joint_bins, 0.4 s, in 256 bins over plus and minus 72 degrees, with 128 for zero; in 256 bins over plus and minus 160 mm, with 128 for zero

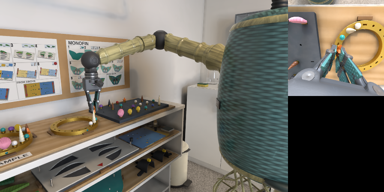R joints 112 40 63 101 105 75 -76, 758 -165 910, 0 0 -100, 75 66 0, 10. Torso joints 565. Base. Camera 332 661 1162, 19 -96 -21, -98 -20 0

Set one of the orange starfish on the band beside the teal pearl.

126 128 127 129 126 125 129 0 128 128 128 128
